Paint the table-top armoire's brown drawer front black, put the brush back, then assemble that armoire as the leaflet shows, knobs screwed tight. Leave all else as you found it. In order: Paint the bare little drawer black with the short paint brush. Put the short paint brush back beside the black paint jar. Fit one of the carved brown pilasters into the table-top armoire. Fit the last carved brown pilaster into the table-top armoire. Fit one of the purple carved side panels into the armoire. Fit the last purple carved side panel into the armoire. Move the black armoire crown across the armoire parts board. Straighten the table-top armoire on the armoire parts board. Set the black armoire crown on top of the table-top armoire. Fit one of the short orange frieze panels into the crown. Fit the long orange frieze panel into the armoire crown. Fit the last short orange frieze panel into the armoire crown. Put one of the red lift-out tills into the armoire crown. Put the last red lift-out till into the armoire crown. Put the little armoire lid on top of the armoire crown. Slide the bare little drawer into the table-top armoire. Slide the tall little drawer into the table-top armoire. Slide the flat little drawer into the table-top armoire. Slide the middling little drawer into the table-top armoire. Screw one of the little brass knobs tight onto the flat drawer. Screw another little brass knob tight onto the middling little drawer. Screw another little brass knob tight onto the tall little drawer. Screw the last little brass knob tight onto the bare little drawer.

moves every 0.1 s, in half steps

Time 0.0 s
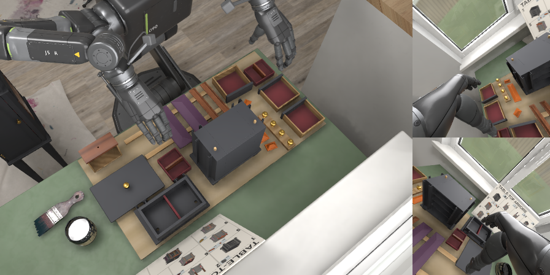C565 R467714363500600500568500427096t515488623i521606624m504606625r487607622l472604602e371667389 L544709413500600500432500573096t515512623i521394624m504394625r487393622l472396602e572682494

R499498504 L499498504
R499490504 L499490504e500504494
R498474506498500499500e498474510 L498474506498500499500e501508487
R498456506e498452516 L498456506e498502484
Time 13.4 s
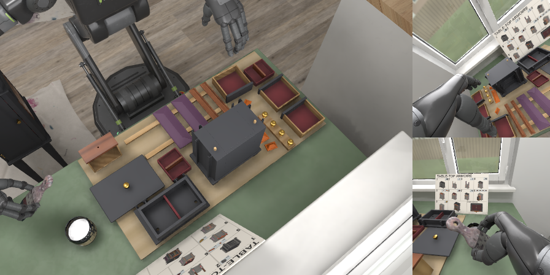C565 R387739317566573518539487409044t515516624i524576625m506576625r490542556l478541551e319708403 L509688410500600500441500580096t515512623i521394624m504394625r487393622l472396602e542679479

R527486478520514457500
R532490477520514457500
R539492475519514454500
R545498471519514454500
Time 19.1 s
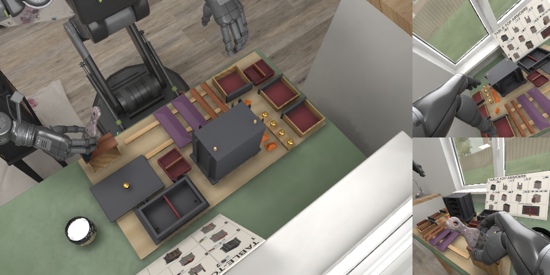C565 R419737362561564546571482431044t515516624i524575625m506575625r490542556l478541551e316687404 L509688409500600500441500580096t515512623i521394624m504394625r487393622l472396602e541679479

R532500527
R535498529
R535498529
R537498528
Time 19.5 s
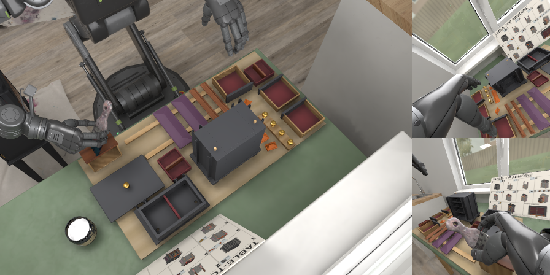C565 R426738368561565546571482431044t515516624i524576625m506575625r490542556l478541551e317690402 L509688410500600500441500580096t515512623i521394624m504394625r487393622l472396602e541679479

R535498527
R535496527
R534496528
R534498528
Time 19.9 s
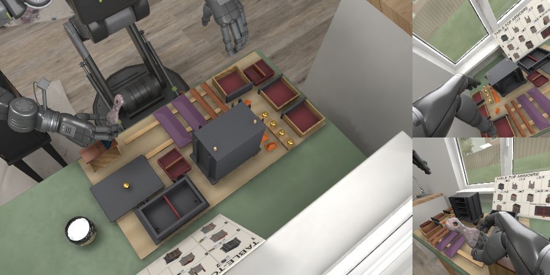C565 R433738373561565546571482432044t515516624i524576625m506575625r490542556l478541551e319693400 L509688409500600500441500580096t515512623i521394624m504394625r487393622l472396602e541679479

R529498525
R521498518
R502498501
R479498484
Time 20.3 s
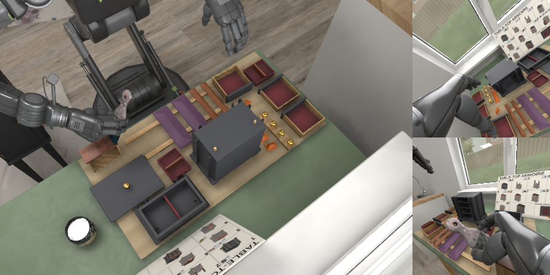C565 R437738376561565546571482431044t515516624i524575625m507575625r490542556l478541551e320696399 L509688409500600500441500580096t515512623i521394624m504394625r487393622l472396602e541679479

R465498476
R464498475
R465498476
R465498476
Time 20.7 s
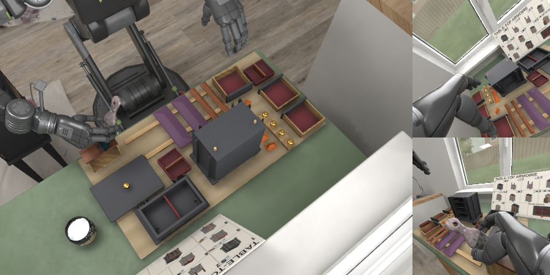C565 R429738370561565546571482431044t515516624i524575625m507576625r490542556l478541551e318691401 L509688409500600500441500580096t515512623i521394624m504394625r487393622l472396602e541679479

R467498475
R467498475
R465498476
R467498477
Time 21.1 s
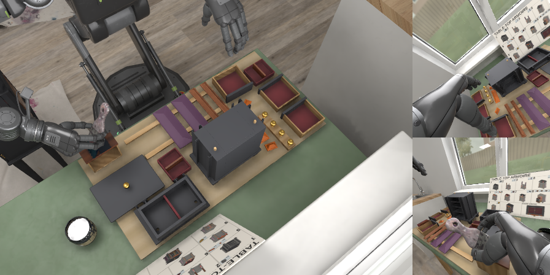C565 R422738365561565546571482432044t515516624i524575625m507576625r490542556l478541551e317688403 L509688409500600500441500580096t515512623i521394624m504394625r487393622l472396602e541679479

R472498481
R480498487
R500498503
R524498518
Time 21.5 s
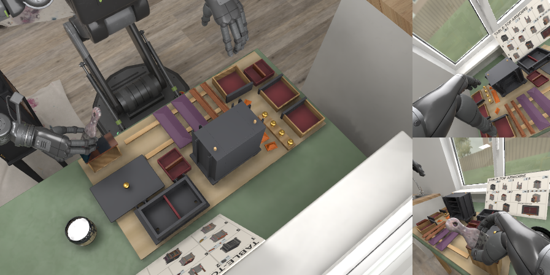C565 R418738362561565546570482431044t515516624i524575625m507575625r490542556l478541551e316687404 L509688409500600500441500580096t515512623i521394624m504394625r487393622l472396602e541679479

R537498528
R537498531
R537498531
R535498529
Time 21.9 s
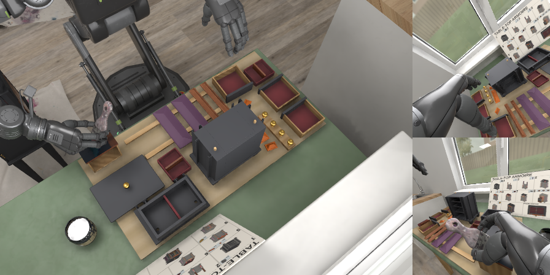C565 R425738367561565546571482432044t515516624i524575625m507575625r490542556l478541551e317690402 L509688410500600500441500580096t515512623i521394624m504394625r487393622l472396602e541679479

R537498528
R537496528
R537496528
R534498528
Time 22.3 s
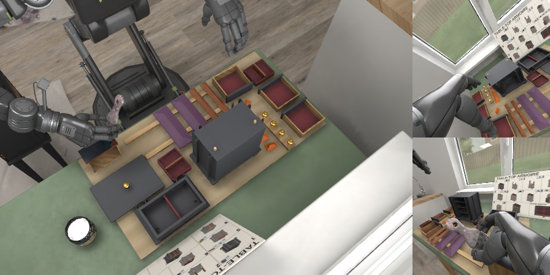C565 R433738373561565546571482431044t515516624i524575625m507575625r490542556l478541551e319693400 L509688409500600500441500580096t515512623i521394624m504394625r487393622l472396602e541679479

R531498526
R523498520
R500498500
R478498486
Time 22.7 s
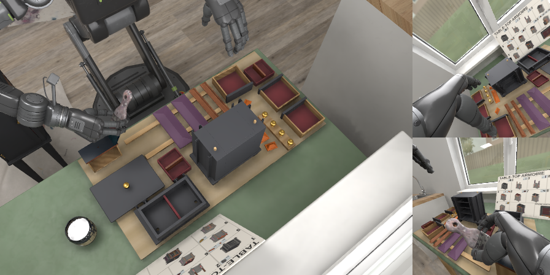C565 R437738376561565546571482432044t515516624i524575625m507575625r490542556l478541551e320696399 L509688409500600500441500580096t515512623i521394624m504394625r487393622l472396602e541679479

R465498476
R464498475
R465498473
R467498475
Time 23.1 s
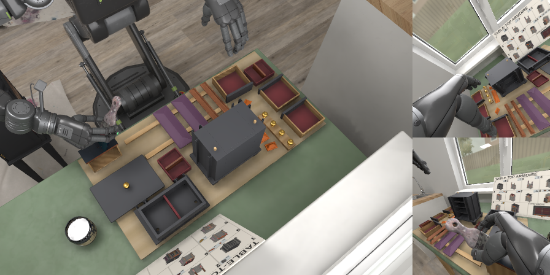C565 R429738370561565546571482431044t515516624i524575625m507575625r490542556l478541551e318691401 L509688409500600500441500580096t515512623i521394624m504394625r487393622l472396602e541679479

R467498475
R465498476
R465498476
R467498477
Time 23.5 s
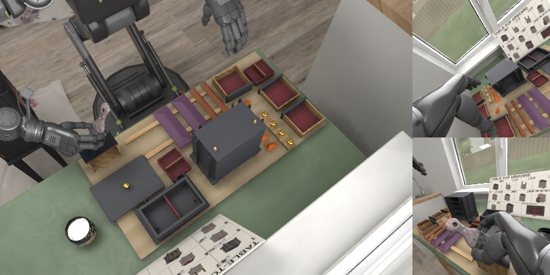C565 R422738365561565546571482432044t515516624i524575625m507575625r490542556l478541551e317688403 L509688409500600500441500580096t515512623i521394624m504394625r487393622l472396602e541679479

R473498479
R481498486e494504505
R500498503
R523498520
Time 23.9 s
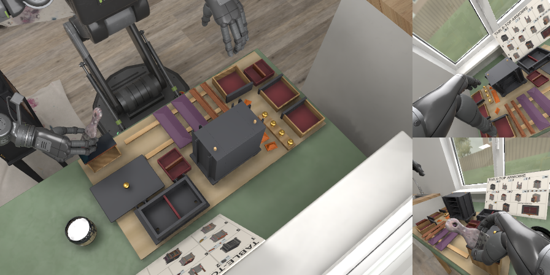C565 R418738362561564546570482431044t515516624i524575625m507575625r490542556l478541551e316688404 L509688409500600500441500580096t515512623i521394624m504394625r487393622l472396602e541679479

R535498529
R537498531
R537498531
R537498528
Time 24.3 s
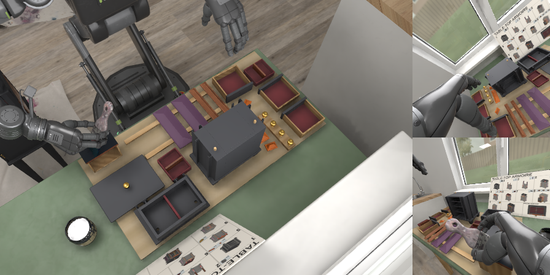C565 R425738367561565546571482432044t515516624i524575625m507575625r490542556l478541551e317690402 L509688410500600500441500580096t515512623i521394624m504394625r487393622l472396602e541679479

R537498528
R537498528
R535498529
R535498529
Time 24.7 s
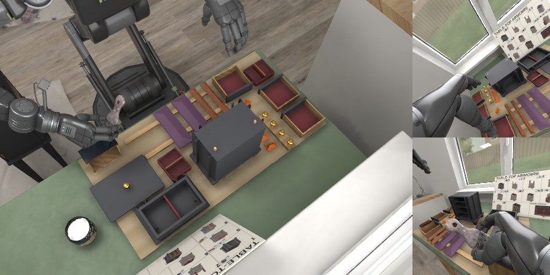C565 R433739373561565546571482431044t515516624i524575625m507575625r490542556l478541551e319694400 L509688409500600500441500580096t515512623i521394624m504394625r487393622l472396602e541679479

R531498526
R521498518
R500498500
R478498486
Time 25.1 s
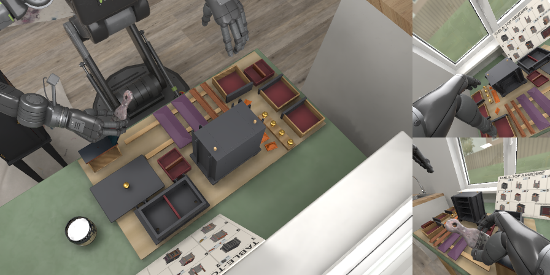C565 R437739376561565546571482431044t515516624i524575625m507575625r490542556l478541551e320696399 L509688409500600500441500580096t515512623i521394624m504394625r487393622l472396602e541679479

R465498476
R465496473
R467498475
R465498476
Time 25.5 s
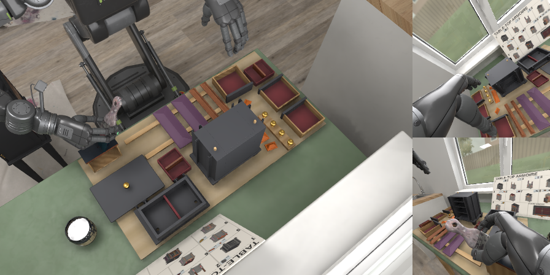C565 R429738370561565546571482432044t515516624i524575625m507575625r490542556l478541551e318692401 L509688409500600500441500580096t515512623i521394624m504394625r487393622l472396602e541679479

R465498476
R465498476
R467498475
R468498476
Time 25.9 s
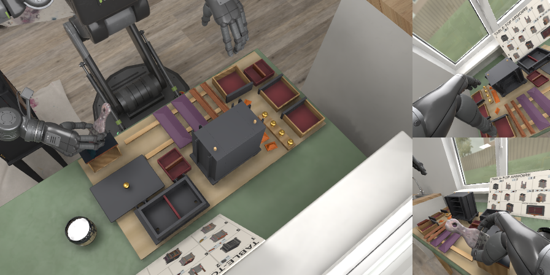C565 R422739365561565546571482432044t515516624i524575625m507575625r490542556l478541551e317689403 L509688410500600500441500580096t515512623i521394624m504394625r487393622l472396602e541679479

R471498478
R476498485
R488498493
hold
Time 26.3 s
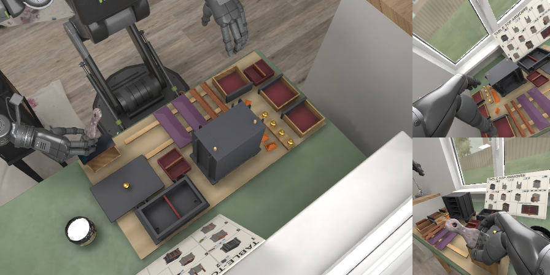C565 R417739361561564546570482431044t515516624i524575625m507575625r490542556l478541551e316688404 L509688409500600500441500580096t515512623i521394624m504394625r487393622l472396602e541679479

hold
hold
hold
R502498501
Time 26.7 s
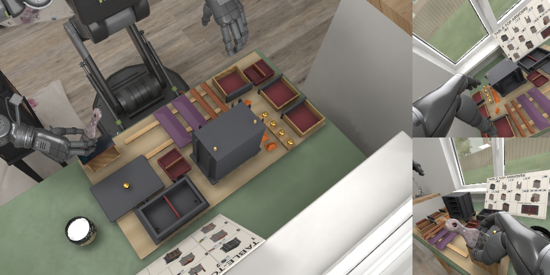C565 R417739361561565546571482431044t515516624i524575625m507575625r490542556l478541551e316688404 L509688409500600500441500580096t515512623i521394624m504394625r487393622l472396602e541679479

R502500501t503515498i500493499m499492498r500501500l500501500
hold
hold
hold
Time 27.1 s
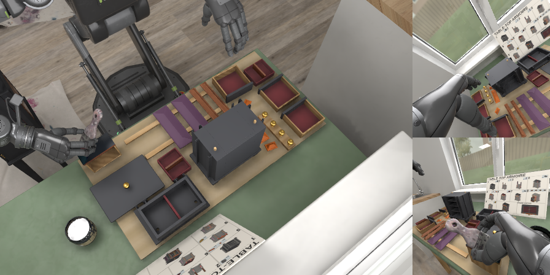C565 R417739361561565546571482431044t516516624i524575625m506575625r490543556l478542551e316688404 L509688409500600500441500580096t515512623i521394624m504394625r487393622l472396602e541679479

hold
hold
hold
Rt500515498m499493498
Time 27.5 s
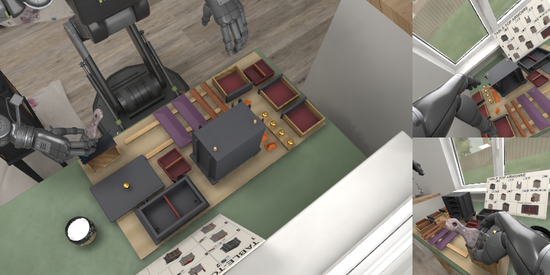C565 R417739361561565546571482431044t517516624i524575625m506575625r490543556l478542551e316688404 L509688409500600500441500580096t515512623i521394624m504394625r487393622l472396602e541679479

R502490501
R500472503
R497460498498500503500
R490466487494500511500
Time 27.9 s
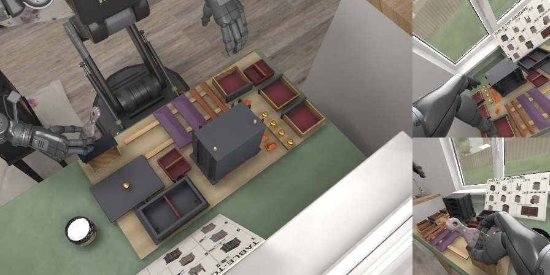C565 R417735361560565545571482432044t516516624i524575625m505575625r490543556l478542551e316686404 L509688409500600500441500580096t515512623i521394624m504394625r487393622l472396602e541679479

R480482470490500523500
R464502448483500535500
R450520430479500544500
R445534421476502545500
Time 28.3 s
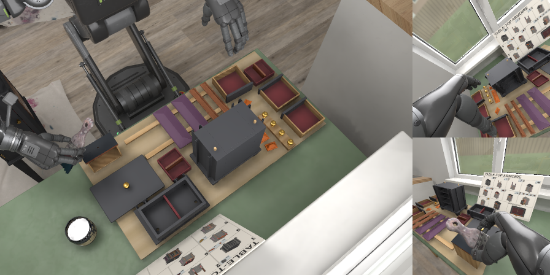C565 R409735350544582538574492433044t516516624i524575625m505575625r490543556l478542551e317688403 L509688410500600500441500580096t515512623i521394624m504394625r487393622l472396602e541679479

R443546419475504543500
R444554422474504541500
R448560426473504535500
R456568426472504534500
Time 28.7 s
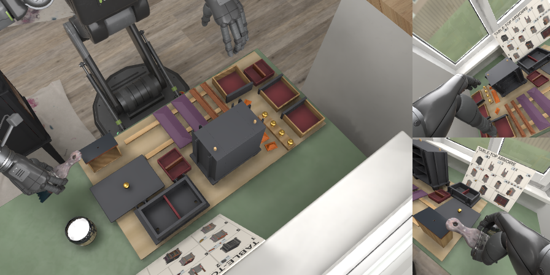C565 R396747333519596522573501431044t516516624i524575625m505575625r490543556l478542551e320696399 L509688409500600500441500580096t515512623i521394624m504394625r487393622l472396602e541679479

R466574432471506531500e522532481
R483578440472506524500t500515497m501493498
R497574455475504516500
R502562477484502511500
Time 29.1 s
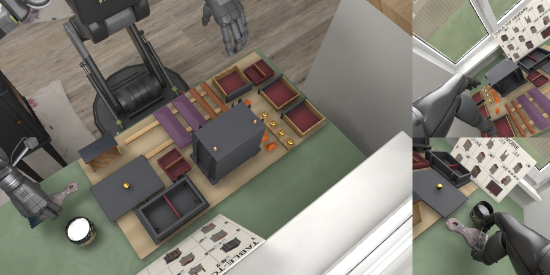C565 R390764319502600504569502428044t515516624i524575625m506575625r490543556l478542551e325703395 L509688409500600500441500580096t515512623i521394624m504394625r487393622l472396602e541679479

R502540494
R502518501496500502500
R500504503
hold
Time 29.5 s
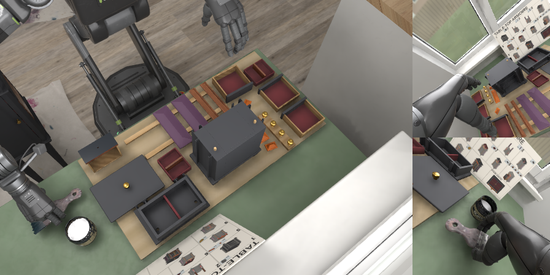C565 R390770317499600500569501428044t515516624i524575625m507575625r490543556l478542551e326706394 L509688409500600500441500580096t515512623i521394624m504394625r487393622l472396602e541679479

hold
hold
hold
hold
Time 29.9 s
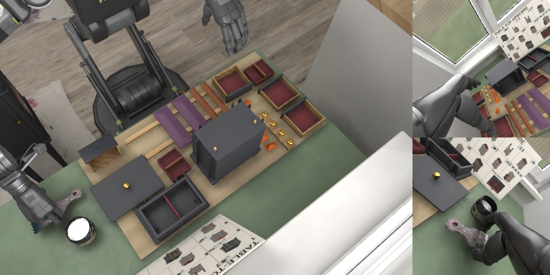C565 R390770317499600500569501428044t515516624i524575625m507575625r490543556l478542551e326706394 L509688409500600500441500580096t515512623i521394624m504394625r487393622l472396602e541679479

R500494503
hold
hold
hold
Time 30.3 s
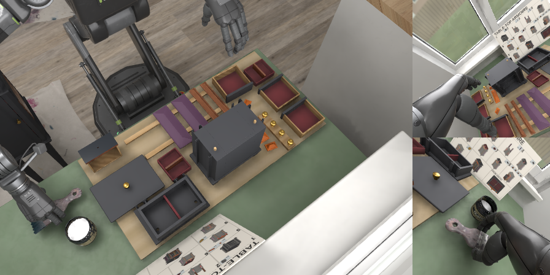C565 R390770317499600500569501428044t515516624i524575625m507575625r490543556l478542551e326706394 L509688409500600500441500580096t515512623i521394624m504394625r487393622l472396602e541679479

R499512502504498491500
R497526500509498484500
R497530500507500488500
R500520500503500492500
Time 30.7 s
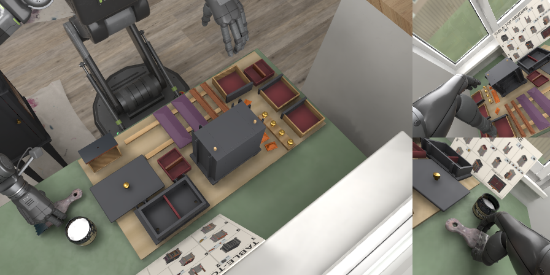C565 R390774317507600505570499428044t515516624i524575625m507575625r490543556l478542551e327708394 L509688409500600500441500580096t515512623i521394624m504394625r487393622l472396602e541679479

R502508501
hold
hold
hold
